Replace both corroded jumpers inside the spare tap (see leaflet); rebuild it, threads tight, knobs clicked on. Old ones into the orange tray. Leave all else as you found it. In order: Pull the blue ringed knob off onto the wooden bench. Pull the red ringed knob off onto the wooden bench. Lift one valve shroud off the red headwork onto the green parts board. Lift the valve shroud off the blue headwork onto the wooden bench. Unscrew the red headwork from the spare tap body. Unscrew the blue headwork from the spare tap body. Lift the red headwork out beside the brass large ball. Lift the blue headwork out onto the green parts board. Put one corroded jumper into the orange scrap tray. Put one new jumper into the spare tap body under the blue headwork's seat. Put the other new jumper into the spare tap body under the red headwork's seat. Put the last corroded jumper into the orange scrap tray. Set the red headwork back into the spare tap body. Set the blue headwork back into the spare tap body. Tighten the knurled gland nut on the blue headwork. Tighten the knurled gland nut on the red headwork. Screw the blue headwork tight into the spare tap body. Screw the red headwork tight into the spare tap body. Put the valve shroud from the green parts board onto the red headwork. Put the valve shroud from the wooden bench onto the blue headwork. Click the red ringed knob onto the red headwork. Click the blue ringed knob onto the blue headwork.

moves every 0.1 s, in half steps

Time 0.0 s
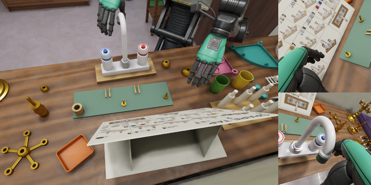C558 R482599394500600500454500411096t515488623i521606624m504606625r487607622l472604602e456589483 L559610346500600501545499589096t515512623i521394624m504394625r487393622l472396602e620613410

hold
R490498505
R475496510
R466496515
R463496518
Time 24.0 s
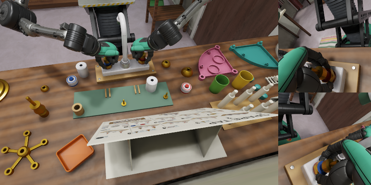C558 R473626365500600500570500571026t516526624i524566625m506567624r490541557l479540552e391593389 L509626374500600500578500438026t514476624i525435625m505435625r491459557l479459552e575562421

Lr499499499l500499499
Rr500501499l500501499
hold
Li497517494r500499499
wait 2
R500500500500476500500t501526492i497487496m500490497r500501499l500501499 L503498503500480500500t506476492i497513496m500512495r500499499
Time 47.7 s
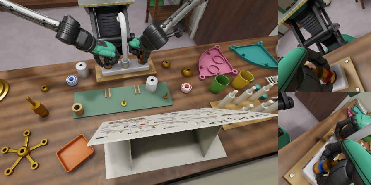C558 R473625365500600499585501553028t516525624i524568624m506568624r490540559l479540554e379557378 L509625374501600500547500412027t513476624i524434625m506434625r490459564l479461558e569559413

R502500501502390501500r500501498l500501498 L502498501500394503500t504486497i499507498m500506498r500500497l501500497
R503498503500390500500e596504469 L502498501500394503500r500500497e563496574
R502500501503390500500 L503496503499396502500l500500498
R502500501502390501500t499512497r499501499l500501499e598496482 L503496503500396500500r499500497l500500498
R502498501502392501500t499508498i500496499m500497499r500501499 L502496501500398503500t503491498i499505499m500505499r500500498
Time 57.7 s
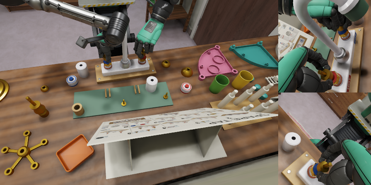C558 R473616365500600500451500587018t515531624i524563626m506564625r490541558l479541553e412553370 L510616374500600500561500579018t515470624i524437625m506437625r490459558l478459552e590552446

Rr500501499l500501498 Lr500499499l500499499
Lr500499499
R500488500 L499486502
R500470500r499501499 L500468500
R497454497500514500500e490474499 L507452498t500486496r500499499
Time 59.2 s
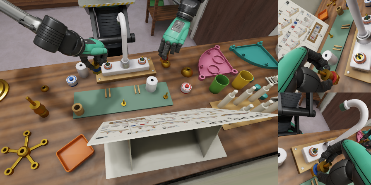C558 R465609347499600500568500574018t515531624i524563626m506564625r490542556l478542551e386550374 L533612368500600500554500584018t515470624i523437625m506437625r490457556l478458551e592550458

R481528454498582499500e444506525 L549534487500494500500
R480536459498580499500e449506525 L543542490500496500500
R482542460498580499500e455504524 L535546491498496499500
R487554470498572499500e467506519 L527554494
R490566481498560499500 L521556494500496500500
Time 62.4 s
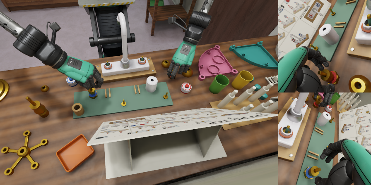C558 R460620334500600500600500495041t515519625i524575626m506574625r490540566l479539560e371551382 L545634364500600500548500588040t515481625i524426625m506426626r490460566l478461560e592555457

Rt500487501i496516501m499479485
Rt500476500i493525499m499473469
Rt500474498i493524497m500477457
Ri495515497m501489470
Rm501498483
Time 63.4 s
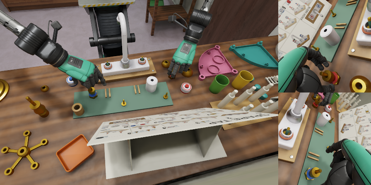C558 R461619336500600500600500492058t515498624i515599625m506543574r490540566l479539560e371550382 L545631364500600500548500588040t515481625i524426625m506426626r490460566l478461560e592554457

R510492528500510500500t500512500i500488500 L500454500500498500500
R510494528500510500500t500512500i500488500 L497456500500494500500
R512494526500508500500t500514500i500489500e495484503 L491462498500488500500
R512492526500508500500t500514500i500488500 L486470498500484500500
R512492526500508500500t500511500i500488500 L479484497502478501500
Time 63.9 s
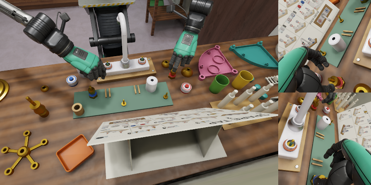C558 R464618343500600500599500484029t515518625i515580625m506543574r490540566l479539560e369547383 L543621364500600500539500592040t515481625i524426625m506426626r490460566l478461560e592552459

R510494528500508500500t500509500i500488500 L474494496501472498500e499492483
R510494528500508500500t500508500i500488500 L473500495501468498500e497496476
R510494528500506500500t500509500i500488500 L474502493500468500500
R513494527500506500500t500503499i500495499r500500499 L474506496500468500500
R513492527500508500500t500501500i500498500r500500499 L477508496500472500500
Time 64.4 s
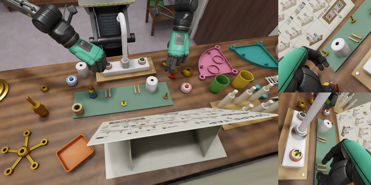C558 R467616350500600500597500478010t515529624i515565625m507543574r490540566l479539560e368545384 L536622363500600500512500599040t515481625i524426625m506426626r490460566l478461560e592553453

R510494528500508500500i500499500 L487504497500482500500
R510494528500508500500t501506499i501493499m500500499r500500499l500500499
R512494529500508500500t500502500i500498500m499500500r500500501l500499500
R512494529500506500500t500504499i500497499r500500501l500500499
R510496528500506500500t501508498i501493498m500500498r500500498l500501498
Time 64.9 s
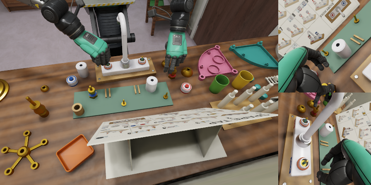C558 R470615358500600500596500471005t515532624i516560625m506543574r490540566l479539559e368543384 L535622362500600500506500600040t515481625i524426625m506426626r490460566l478461560e591553451

R512498526500508500500t500499500i500502500m500500501r499500500l500501500
R512500526500510500500i499504501m500500501r500500501l500500501
R513502527500510500500
R512506529500510500500
R510508525500508500500
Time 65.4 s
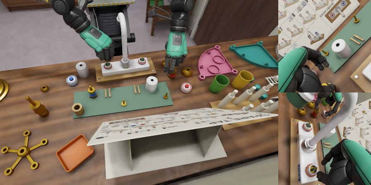C558 R473616365500600500593500463007t515531624i515562625m506543575r490540566l478539559e369544384 L535622362500600500507500600040t515481625i524426625m506426626r490460566l478461560e591553451

hold
R502502504500502500500
hold
hold
R500510497e505498497
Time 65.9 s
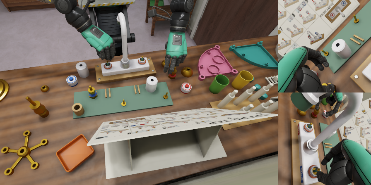C558 R473616366500600500592500462007t515531624i515562625m506543575r490540566l478539559e370544383 L535622362500600500507500600040t515481625i524426625m506426626r490460566l478461560e591553451

R501522496
R501528496
R501530498t500502500i500499500
R500522500t500504500i500497500
R500512500
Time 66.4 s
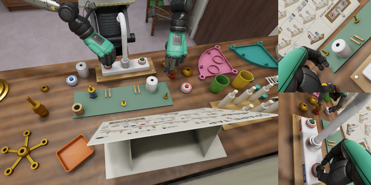C558 R473623365500600500592500462004t515533624i516561625m506543574r490540566l478539559e371547382 L535622362500600500507500600040t515481625i524426625m506426626r490460566l478461560e591554451

Rt500503500i501496500
Rt500503500i501496500
Ri500496500
Rt499503500i499501500
Rt500499500i500499500
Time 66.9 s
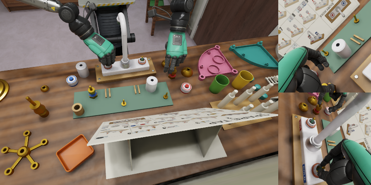C558 R474623365500600500592500462000t515536624i516558625m506543575r490540566l478539559e371547382 L535622362500600500507500600040t515481625i524426625m506426626r490460566l478461560e591554451

Rt500503499i501495499m500500498r500500498l501500499
Rt500503499m500500497r500500497l501500497
Ri501495498m500500497r500500497
Rm500500497r500500497l500500497
Rm500500497r500500497l500501498
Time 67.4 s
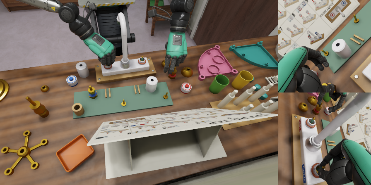C558 R474623365500600500592500462000t515538624i516557625m506544571r490540562l479539556e371547382 L535622362500600500507500600040t515481625i524426625m506426626r490460566l478461560e591554451

Rm500500497
Rm500500497r500501498l500501499
hold
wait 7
R499492502
R499484502
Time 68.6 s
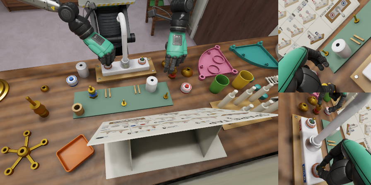C558 R473622365500600500592500462000t515537624i517556625m506544567r490541560l478541554e371547382 L535622362500600500507500600040t515481625i524426625m506426626r490460566l478461560e591554451

R500472500i500497499
R500470500
R500478500m500500501
hold
hold
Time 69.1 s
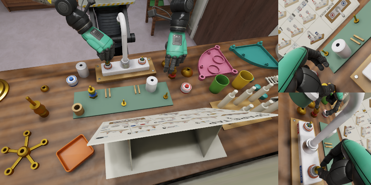C558 R473617365500600500592500462000t515537624i516556625m506544568r490541560l478541554e370545383 L535622362500600500507500600040t515481625i524426625m506426626r490460566l478461560e591554451

hold
Lt500501500i500498500m500501499
Lt499507501i498490502m499510495
Lt499518501i495479501m499522480
Lt500526499i493474498m500528461
Lt501524497i494480496m501519457
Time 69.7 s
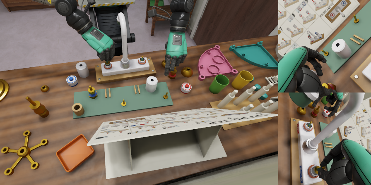C558 R473617365500600500592500462000t515537624i516556625m506544568r490541560l478541554e370545383 L535622362500600500507500600055t514498626i519405626m505450603r490460566l478461560e591554451

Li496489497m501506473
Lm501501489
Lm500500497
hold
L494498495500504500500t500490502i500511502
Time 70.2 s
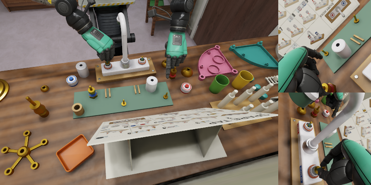C558 R473617365500600500592500462000t515537624i516556625m506544568r490541560l478541554e370545383 L535622362500600500507500600072t515512623i515395624m506456575r490460566l478461560e591554451

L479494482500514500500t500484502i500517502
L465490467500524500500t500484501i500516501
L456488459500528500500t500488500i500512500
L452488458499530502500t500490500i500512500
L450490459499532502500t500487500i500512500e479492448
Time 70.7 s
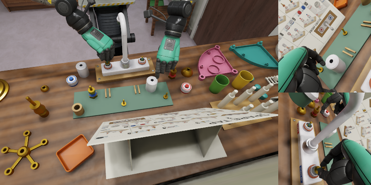C558 R473617365500600500592500462000t515537624i516556625m506544568r490541560l478541554e370545383 L525620353500600500529500596038t515490625i515419625m506456575r490460566l478461560e588553441

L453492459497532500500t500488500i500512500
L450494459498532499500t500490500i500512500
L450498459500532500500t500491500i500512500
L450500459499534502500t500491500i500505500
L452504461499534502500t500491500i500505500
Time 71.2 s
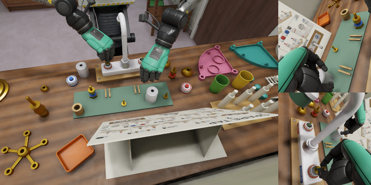C558 R473617365500600500592500462000t515537624i516556625m506544568r490541560l478541554e370545383 L512620343500600500557500582014t515474625i515434626m506457575r490460566l478461560e581553427

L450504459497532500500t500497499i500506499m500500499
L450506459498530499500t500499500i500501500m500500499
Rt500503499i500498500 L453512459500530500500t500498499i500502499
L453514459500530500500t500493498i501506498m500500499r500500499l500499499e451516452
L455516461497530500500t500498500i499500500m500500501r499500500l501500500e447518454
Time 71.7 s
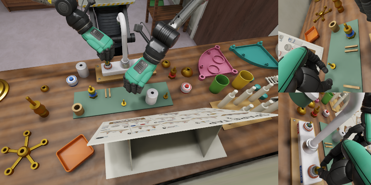C558 R473618365500600500592500462000t515538624i516556625m506544568r490541560l478541554e370545383 L499623332500600501578499563004t515468623i516441624m506457573r490460565l478461559e569557414

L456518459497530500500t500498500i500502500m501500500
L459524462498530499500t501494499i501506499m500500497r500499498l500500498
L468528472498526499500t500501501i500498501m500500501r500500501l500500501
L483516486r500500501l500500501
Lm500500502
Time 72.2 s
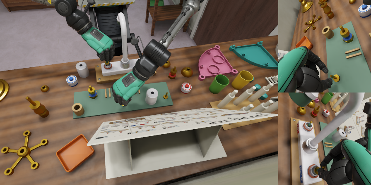C558 R473618365500600500592500462000t515538624i516556625m506544568r490541560l478541554e370545383 L491628325500600500589500546006t515468624i516439625m506457574r490460566l479461560e556563405

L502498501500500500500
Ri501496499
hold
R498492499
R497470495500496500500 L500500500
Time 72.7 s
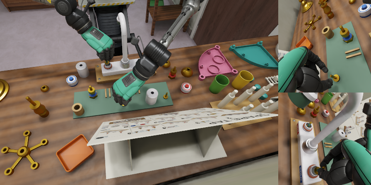C558 R473616365500600500592500462000t515537624i517556625m506544568r490541560l478541554e370544383 L491627325500600500589500546007t515469625i516438626m506456574r490460566l479461560e556563405

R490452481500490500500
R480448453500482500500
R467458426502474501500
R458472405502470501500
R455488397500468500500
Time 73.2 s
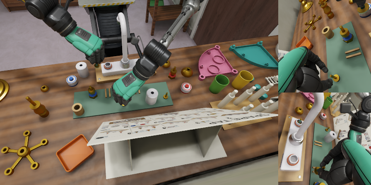C558 R466606348499600500598501481000t515537624i517556625m506544568r490541560l478541554e367541385 L491627325500600500589500546007t515469625i516438626m506456574r490460566l479461560e556563405

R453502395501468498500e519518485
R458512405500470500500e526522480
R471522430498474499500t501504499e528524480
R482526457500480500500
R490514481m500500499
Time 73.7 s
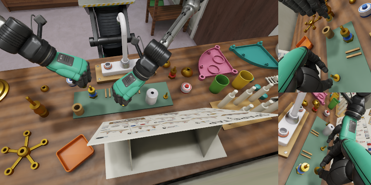C558 R457610329500600501600500503000t515538624i517556625m506544568r490541560l478541554e373547381 L491627325500600500589500546007t515469625i516438626m506456574r490460566l479461560e556563405

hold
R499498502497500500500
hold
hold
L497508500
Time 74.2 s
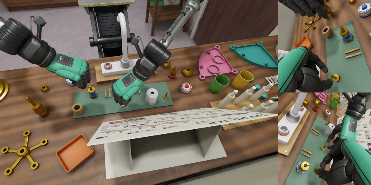C558 R457611329500600500600500504000t515538624i517556625m506544567r490541560l478541554e373548381 L491628325500600500589500546007t515469625i516438626m506456574r490460566l479461560e556563405

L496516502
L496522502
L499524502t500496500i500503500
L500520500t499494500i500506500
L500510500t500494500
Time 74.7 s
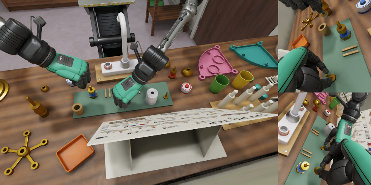C558 R457611329500600500600500504000t515538624i517556625m506544567r490541560l478541554e373548381 L491633325500600500589500546001t515465625i516442626m506457574r490460566l479461560e554566405

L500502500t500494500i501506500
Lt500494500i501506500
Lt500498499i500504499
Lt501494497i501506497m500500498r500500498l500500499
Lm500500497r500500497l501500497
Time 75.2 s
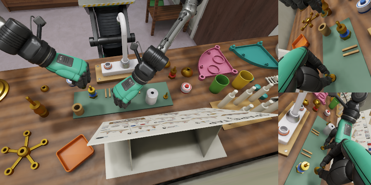C558 R457611329500600500600500504000t515538624i517556625m506544567r490541560l478541554e373548381 L490633325500600500589500546000t515463625i516445626m506457573r490460565l478461559e554566405

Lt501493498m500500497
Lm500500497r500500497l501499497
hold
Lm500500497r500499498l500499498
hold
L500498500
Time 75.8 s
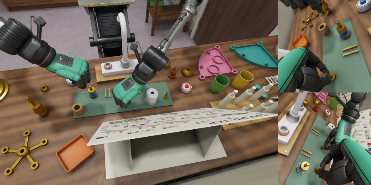C558 R457611329500600500600500504000t515538624i517556625m506544567r490541560l478541554e373548381 L490633325500600500589500546000t515462624i516444625m507456568r490459561l479460555e554566405

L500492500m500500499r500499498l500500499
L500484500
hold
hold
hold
